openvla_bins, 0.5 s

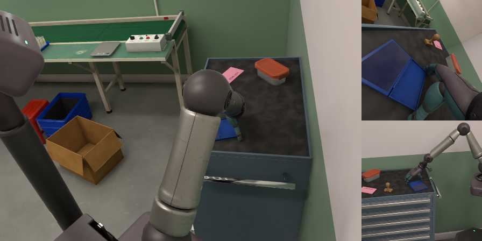R 214 24 1200, 35 70 62, -5 -64 76, 96, tips 15 -22 117, 21 116 118, 4 116 120, -13 116 116, -28 113 96. Camera 807, -14 -77 -63

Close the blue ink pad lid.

128 127 129 129 128 127 255 128 132 130 128 123 131 128 123 130 128 123 131 128 123 131
